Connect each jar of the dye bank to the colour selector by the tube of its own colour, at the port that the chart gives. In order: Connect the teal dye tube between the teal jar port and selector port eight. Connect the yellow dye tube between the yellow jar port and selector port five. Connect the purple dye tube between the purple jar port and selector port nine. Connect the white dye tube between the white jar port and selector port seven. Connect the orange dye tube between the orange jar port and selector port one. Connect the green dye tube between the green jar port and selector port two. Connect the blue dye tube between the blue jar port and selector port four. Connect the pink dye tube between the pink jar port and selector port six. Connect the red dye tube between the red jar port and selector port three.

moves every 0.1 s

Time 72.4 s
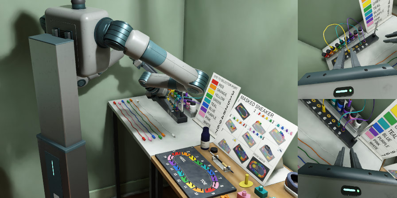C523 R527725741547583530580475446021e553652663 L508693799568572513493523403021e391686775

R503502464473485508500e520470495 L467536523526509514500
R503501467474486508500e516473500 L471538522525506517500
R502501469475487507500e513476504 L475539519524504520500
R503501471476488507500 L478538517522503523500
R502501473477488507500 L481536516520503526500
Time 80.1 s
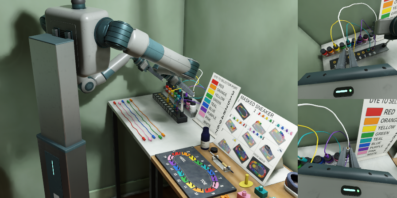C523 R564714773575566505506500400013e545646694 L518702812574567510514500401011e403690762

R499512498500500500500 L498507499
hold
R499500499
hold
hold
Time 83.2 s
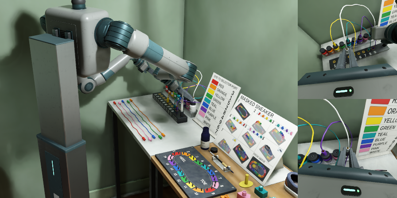C523 R564722772575566504506499400013e543650694 L518703812574567511514500401011e402690761

R499498499500500500509
hold
hold
R499499499
R494495499 L499500499500500499500
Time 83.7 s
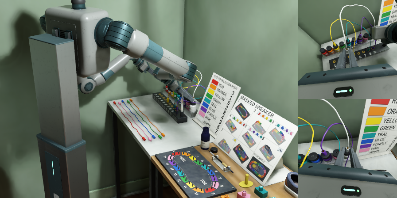C523 R564722772575566504506499400022e543649694 L518703812574567511514500401011e402690761

R487490499500499500500 L499500499501500498500
R474478498500496500500 L498502500506502495500
R463468497500492500500 L496503500510503491500
R454460496500486499500e510488496 L497505495514501487500
R451458495500480499500e514484494 L500505488515499484500
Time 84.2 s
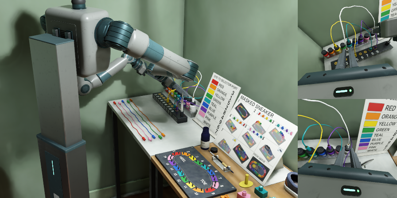C523 R552712772574566511515500401022e545647693 L517705812580558515512509401012e396693758

R454460495499475500500 L506504480512496485500
R460465494499472500500 L511503475508495488500
R465470495499471500500 L514501473503495491500
R469474495500473500500e520479482 L515501474500497494500
R472474493502485505500e514484487 L515501476497499496500
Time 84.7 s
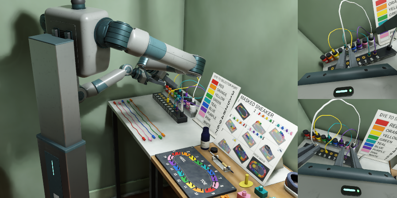C523 R535697770563566540554499416022e553639686 L522707802587541525520517403011e393697740

R475474490505499511500e508492491 L514500479496502498500
R483480487506510517500e504501488 L512500483495503500500
R493489483507515519500e505505481 L510500486494504502500
R499494474506516519500 L513505484492507505500
R499496466505514516500 L516512480490509510500e523492518
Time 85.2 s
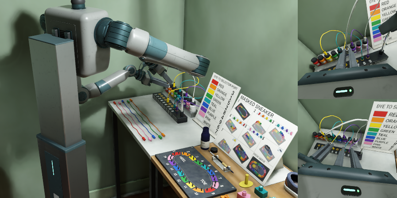C523 R528689763551576541543519412022e557638679 L528707794588544518516509402011e398697739

R498496465503509511500 L515527480490510516500e528489521
R498498471502504506500 L511539483492510519500e530487521
R500499481 L506546490495507517500e522490517
R500499490 L501544495498504512500
R500499497 L499534499
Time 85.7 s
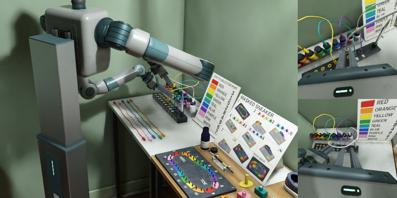C523 R529689752546580540534526409022e559639668 L534724788577564502503500400011e407693746

R499499499 L498522500
L498511500
L498504499
hold
hold
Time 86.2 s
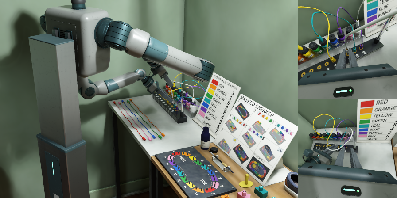C523 R529689751546580539534525409022e559639667 L533730788575566502502500400011e407693746

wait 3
R498499500
hold
R498499500
hold
hold
L498502501
L498505501499500501500
L498507501
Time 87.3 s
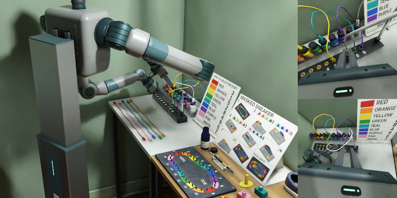C523 R529689751546580539534525409022e559639668 L533731788575566502502500400011e407693747

L499507501
L499508500
L499508500
L499508500
L498510500
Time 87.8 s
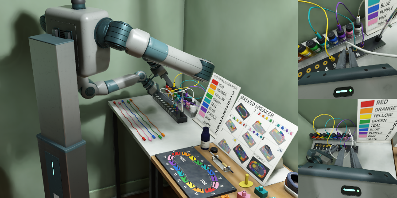C523 R529689751546580539534525409022e559639668 L533734788575566501502499400011e407693747

L498512500
L498514500
L499514500
L499512500
hold
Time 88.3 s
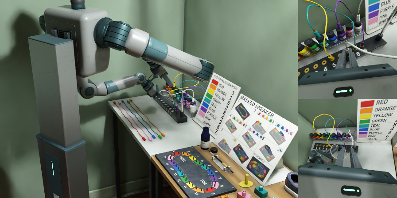C523 R528689751546580539534525409022e559639668 L533736788576565501502500400012e407693747

hold
R500499501 L498506500
L498502500
L498499500
L498497499
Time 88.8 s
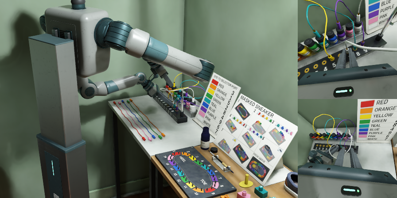C523 R529689752546580539534525409022e559639668 L533736788575566501502499400012e407693747

hold
hold
hold
L498497500500500499510
L498497500500500499509
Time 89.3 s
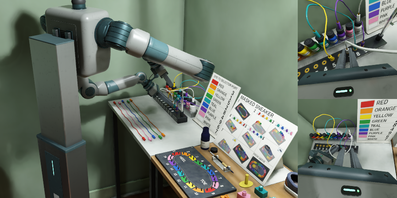C523 R529688752546580539534525409022e559639668 L534736788575566501502499400022e407693747

L498497500500500500500
hold
R498499500499500500500 L496496500
R498498499498499500500 L491493500
R496498496495496501500 L479484500500501501500
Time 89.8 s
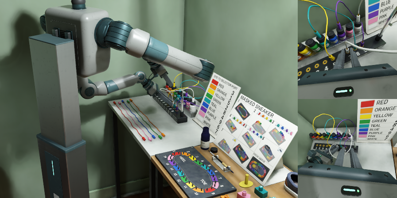C523 R529688751546580539534525409022e559639668 L532735788575566501502500400021e406693747

R494499491490492503500 L466472500501502503500
R492502485485488504500 L457467503506503506500e474506505
R491507479481486506500 L453472508511504509500e475504510
R491513475479484507500 L455482514516506512500e478501515
R491518472477483507500 L458491520519506514500
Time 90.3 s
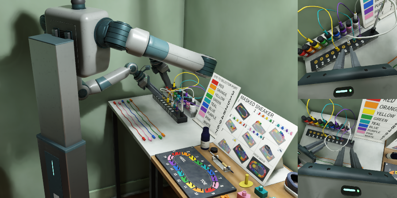C523 R526691745534590527549507413022e562633667 L515724791568573506497511401021e395695750

R492522471477482507500 L460498523521507516500
R491525471478481507500 L462502525522507517500
R492528472479480508500 L463504526521507518500
R492530473479480508500 L465504526520508519500
R493531474479480508500e499500505 L467505525518508521500
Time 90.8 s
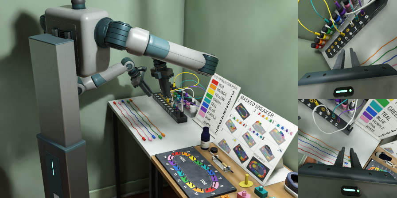C523 R523703732519598502573487433022e563631665 L498724802549583525480539410021e388693760

R493532475480479508500e498502508 L469505525516509523500
R494531476481479508500 L470504524514509525500
R494529476481478507500 L471504523513509526500
R494526477482478507500 L472503522511509527500
R494523477482478507500 L473502521510510527500
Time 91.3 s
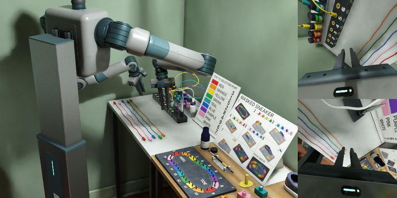C523 R520717721511597477592481466022e561634670 L485727812521589540451545425021e390688772

R494521478481479506500 L474502521508510527500
R494519479481479506500 L475502520507510527500
R494517480481478506500 L476502520507510527500
R494515480481478506500 L476502520506511527500
R494515480482478505500 L476504519506512526500
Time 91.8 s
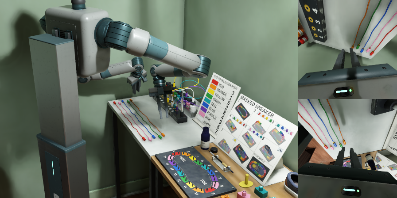C523 R518726712514588454599487504022e557638679 L475728822491586550425527440021e397681783

R493516481482479505500e484505532 L477508518505512526500
R494520484483481505500e483502535 L479514516504512523500
R496524488486484504500e482506531 L484520513504510519500
R497525492490488503500 L488523509503508513500
R498520495494493502500 L494519504502505508500
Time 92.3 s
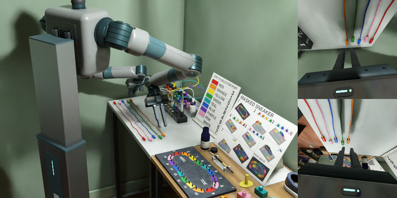C523 R516735706523576439594498533022e549642691 L466735829472576559411502455021e400677786

R499513497 L497512500
hold
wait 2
R499499500
hold
hold
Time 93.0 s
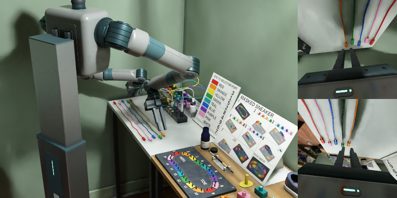C523 R516739705524575438593500535022e547644692 L466739829471575560410500457021e401678785

hold
R500499499 L500500499
hold
L500499499
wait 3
R500503499 L500503500
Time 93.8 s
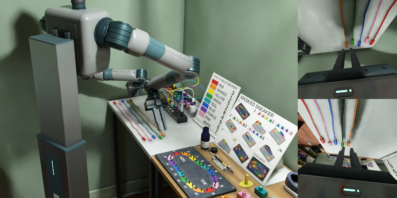C523 R516739705524575438593500535022e547644692 L466739829471575560410500457021e401678785

R501507499 L501506500
R501511499 L502511500
R500513500 L501513500
R499513500 L500513500
R500511500 L499511500
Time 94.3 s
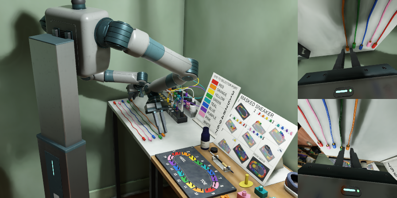C523 R517744705524574437594500535022e546647692 L467744830471575560410500457021e402678784

R500508500 L500507500
L500504499
R499502499
hold
hold
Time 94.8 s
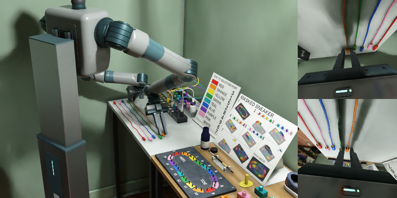C523 R517746705524574438593500535022e545648692 L467746829471575560410500457021e403679783

R499499499500500500479 L499499500500500500479
hold
hold
hold
hold
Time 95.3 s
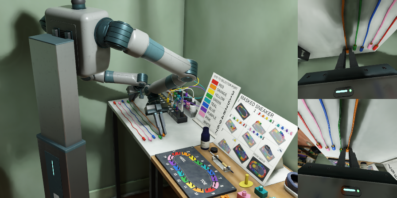C523 R517746705524574438593500536013e545648692 L467746830471575560410500457012e403679783

hold
R499491502502501499500 L500491498500499498500
R498482506505502498500 L502482497499497496500
R498472514512506497500 L506472496496492489500
R498467521519510497500 L509467497494487483500
R499467528524513496500 L511467498492484479500
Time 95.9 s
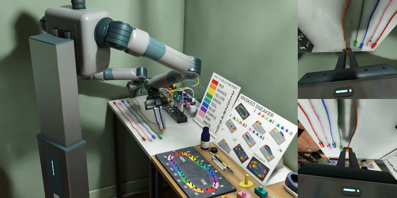C523 R516738709523581446595493529013e550642689 L469738829476580554414508449012e401678785

R499471530526514496500 L512470500492483477500
R499474531527515495500e518481480 L513473501492482476500
R499475532528515495500 L513475502492482475500
R499474534528515495500 L513475502491482475500
R498474534527515495500 L513474502491482475500
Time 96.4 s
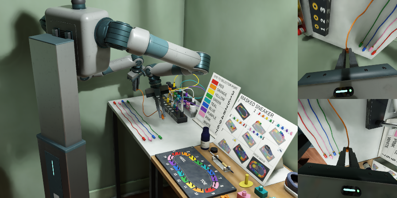C523 R516726724521596479598479501013e558635680 L475726829495592539439528426012e396679785

R498472536527515495500 L513472501491483475500
R498470537527515494500 L514469502491483475500e497508489
R497467540528515494500 L514466502491483475500
R497465541527516494500 L514464502491483475500
R497462544527516494500 L515462502491483475500
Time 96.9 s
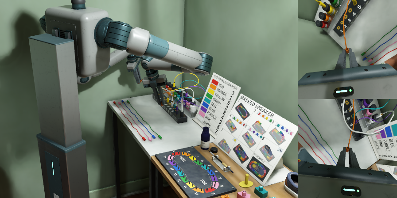C523 R516712741528595514592477468013e559634677 L482712830523593527474533409012e394683780

R498460546526517493500e492504518 L517461502491483475500
R501459549526517493500e489503525 L520459503491483475500
R505459552526518493500e487503528 L524459504490484475500
R512461557525519493500e486504530 L532462506490484475500
R519463560524519493500e484503531 L540468509490484475500
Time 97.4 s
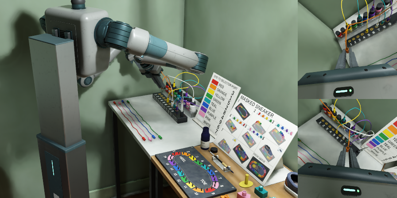C523 R517695764545580539577488437013e554636687 L492695832551583523509521403012e399685774

R528470560520519493500e485501530 L549487512491485477500
R533476557517517494500e486499527 L553507515492487480500
R527483543511514496500e488498523 L545534513494491485500
R517489528506510498500e490498518 L533555510496494489500
R505498514503506499500 L518568505497497493500
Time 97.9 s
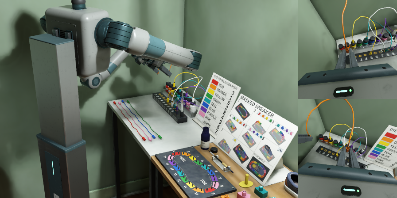C523 R529685787561567543558499418013e548636699 L513701838569569524530503405012e410686766

R497505505501504500500 L508570502498499496500
R493514500500502500500 L502563500
R494519498 L499553500
R495520498 L499539499
R497515498 L498525499
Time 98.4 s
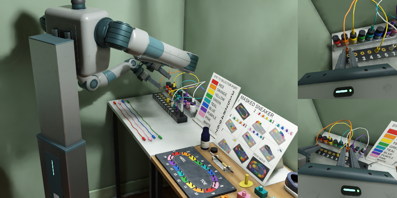C523 R528691788563567541555500416013e545640700 L515727839571567523531500405012e408688762

R498509498 L499512499500501500500
hold
R499500499 L499500499
hold
hold
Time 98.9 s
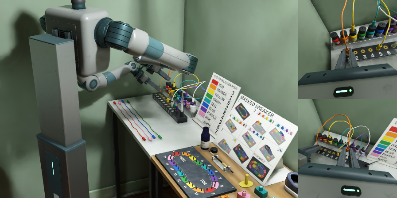C523 R527693788562567541555500416013e544642700 L515731839571567522530500405012e407688763

hold
hold
hold
hold
hold
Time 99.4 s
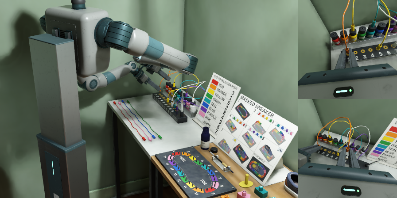C523 R527694788562567541555500416013e544642700 L515731839571567522530500405012e407688763

hold
hold
L500501499
L500503499501500499500
L500505499
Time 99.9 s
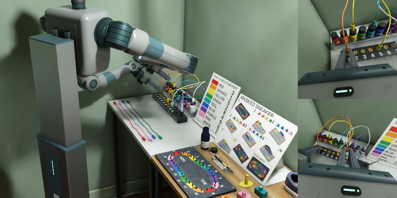C523 R527693788562567541555500416013e544642700 L515731839571567522530500405012e407688763

L499507499
L499507499
L499508499
L499509499
L499511499
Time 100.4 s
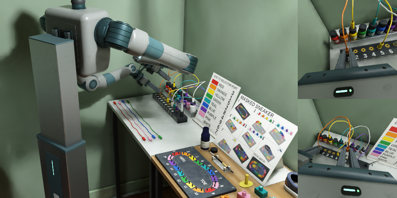C523 R527693788562567541555500416013e544642700 L515734839572566523530500405012e407688762

L499512500
L500514500
L500514500
L500511499
L499511499
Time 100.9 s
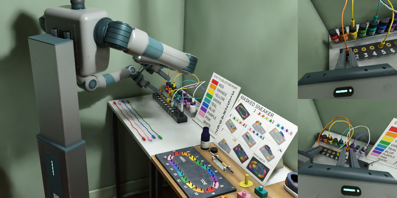C523 R527693787562567541555500416013e544642700 L515736839573564523530500405012e407688763

L499510499e507498499
L499506499
L499502499
L499499499
L499497499
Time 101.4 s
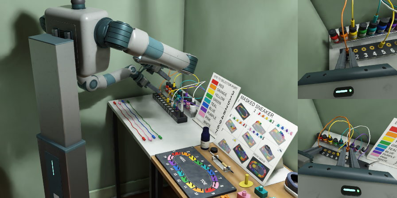C523 R527694788562567541555500416013e544642700 L515736839572565523530500405012e407688762

hold
hold
hold
hold
hold
L499497499500500500510
